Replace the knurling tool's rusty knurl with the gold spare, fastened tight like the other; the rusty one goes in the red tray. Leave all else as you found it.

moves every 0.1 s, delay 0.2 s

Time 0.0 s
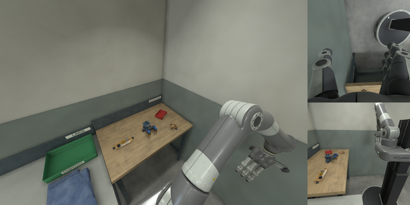C534 R660683332500600500412500452152t500408676i530590678m500590678r470590678e577562320

hold
B502500496
B508500486
B516500472
R500500500 B524499459
B530499448
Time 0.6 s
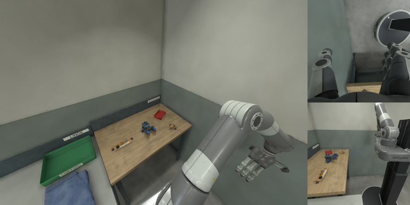C534 R660683332500600500412500452152t500408676i530590678m500590678r470590678e576562320

B535498439
R500500500 B539498432
B541497429
B542497428
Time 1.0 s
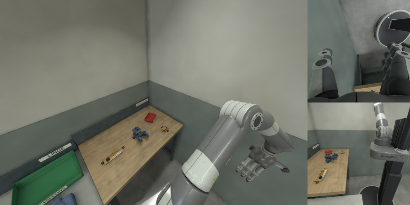C534 R660683331500600500412500452152t500408676i530590678m500590678r470590678e576562319

B541497430
B539497434
B535498440
B529498450
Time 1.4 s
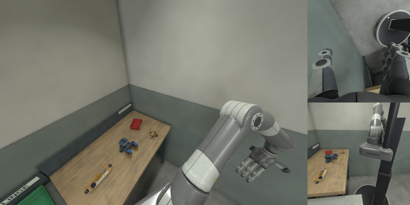C534 R660683331500600500412500452152t500408676i530590678m500590678r470590678e577562319

B523499461
R500500499 B516499474
R499500501 B508499487
hold
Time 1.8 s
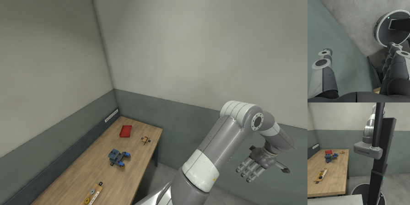C534 R660683331500600500412500452152t500408676i530590678m500590678r470590678e577562319

R500499500
hold
hold
hold
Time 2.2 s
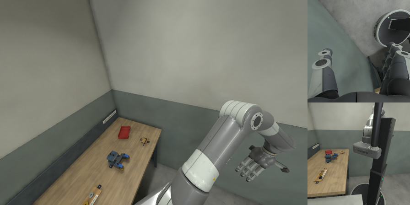C534 R660683332500600500412500452152t500408676i530590678m500590678r470590678e577562320

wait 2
Ri500507497r500507497
Ri500517491r500517491
Ri500523487r500523487
Ri500523486r500523486
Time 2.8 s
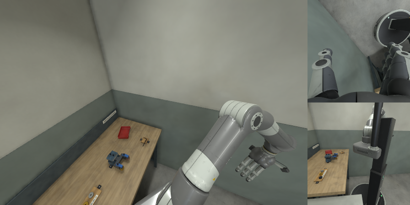C534 R660683332500600500412500452152t500408676i530593677m500590678r470593677e577562320

Ri500516489r500516489
Ri500512491r500512491
Ri500508494r500508494
hold
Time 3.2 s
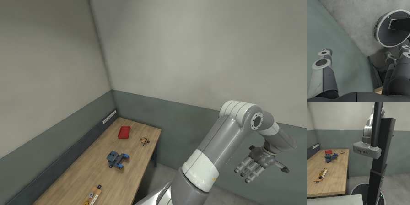C534 R660683332500600500412500452152t500407676i530617663m500590678r470617663e577562320

R498500501500499500500t500505500m500495500
R491501504500497500500t500512500m500488500
R481502507500494500500
R467504512500488500500t500510499m500490499
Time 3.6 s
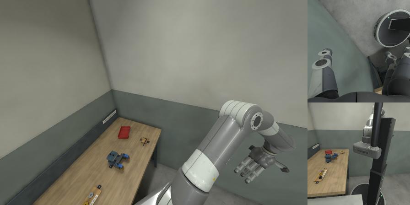C534 R660683332500600500413500451152t500408676i530625657m500589678r470625657e576562320

R456505517500484500500t500508499m500490499
R451505519500483500500t500507500m500489500
R451505520500483500500t500507500m500488500
R451506519499483500500t500507500m500487500e478485498
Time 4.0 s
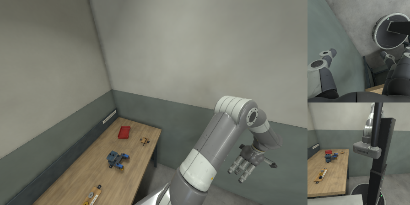C534 R646685337500600500422500438129t500422676i530625657m500574678r470625657e569556320

R451506519499483501500t500507500m500488500e479487497
R452506519500483501500t500508500m500488500
R451506519500483501500t500508500m500488500
R451506519500483500500t500509500m500488497
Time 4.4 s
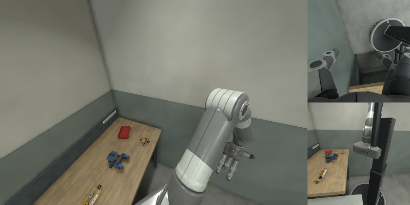C534 R622688347500600500444500417104t500430676i530625657m500558678r470625657e556548319

R451506519500483500500t500509499m500488491
R451506519500483501500t500510499m500487485
R451506519500483501500t500510500m500488485
R452506519500483500500t500510500m500489490
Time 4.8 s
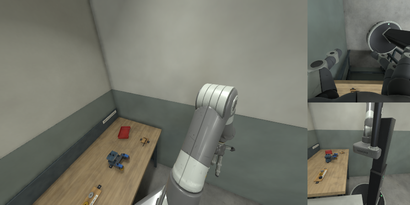C534 R600690355501600500468500405079t500439676i530625657m500542673r470625657e546545320

R451506519500483500500t500511496m500490496e485497502
R451506519500483501500t500512490m500490499
R452506519500482501500t500512486m500495500
R452506520500483500500t500512485m500495500
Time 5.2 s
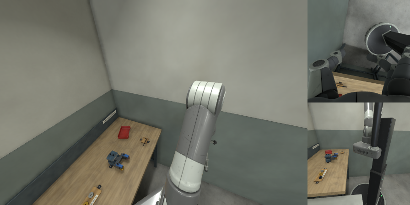C534 R578693363501600500494500400054t500451674i530625657m500529660r470625657e539543321

R451506520500483500500t500511490m500495500
R451506519500483501500t500508495
R452506518500483501500t500506499
R452506519500483500500t500505501
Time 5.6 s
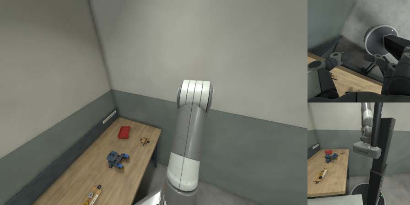C534 R556696372500600500521500402032t500467658i530625657m500522660r470625657e530544325

R450506519500482500500t500507501e484505509
R451506519501482501500
R452505519501483501500t500505500
R452506519500483500500t500500499m500498499
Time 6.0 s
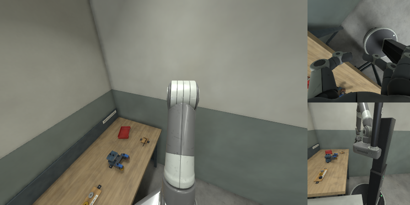C534 R534699380501600499547499412023t500473658i530625657m500520660r470625657e523546329

R450506520500483500500t500502498i500498502m500495498r500498502
R451506520500483501500t500500499i500499500m500499499r500499500
R452506519501483501500t500503499i500498501m500497499r500498501
R452506519501483500500t500502501i500501499m500503501r500501499
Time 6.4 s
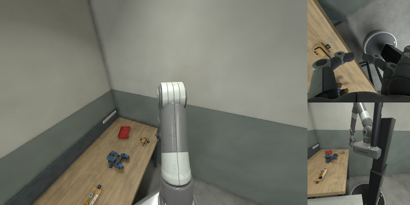C534 R513701389501600499568499427018t500476657i530624658m500517659r470624658e513551334

R451506519500483500500i500505496r500505496e483514512
R451506519500483501500i500505496r500505496e485515513
R455508518501484501500i500504497r500504497e483516513
R463515515501487500500
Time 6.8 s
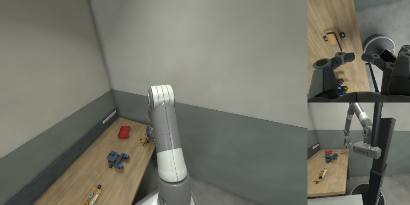C534 R491704397501600499585499448018t500478658i530623659m500519659r470623659e504557340

R473523510500490500500
R486524505
R497520502501499501500
R501511500
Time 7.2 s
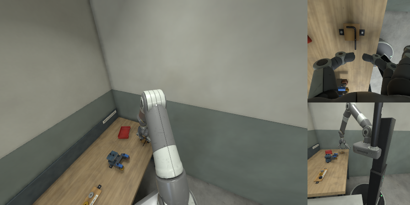C534 R476712402501600499593499464018t500478658i530624657m500520660r470624657e498566346

hold
hold
R500501500
R500510500
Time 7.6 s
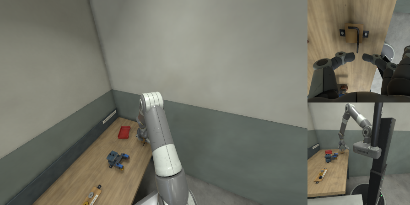C534 R476716403500600500593500465018t500478658i530625657m500520660r470625657e497568347

R500520501
R499524502
R499521502
R500517500
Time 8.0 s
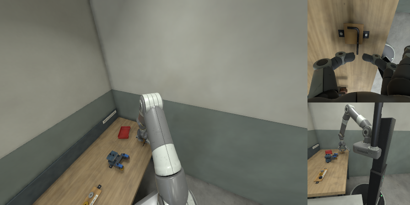C534 R476722403500600500593500464018t500478658i530625657m500520660r470625657e496573351

R500513499
R500509500
R500505501
hold
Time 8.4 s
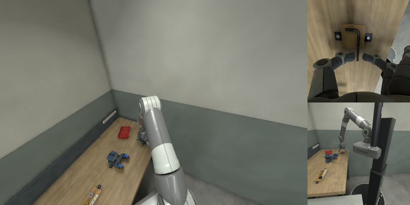C534 R475729403500600500593500464018t500478658i530625657m500520660r470625657e495578353

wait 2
Rt500505500m500496501
hold
Rt500505500m500495500
Rt500504500m500495500
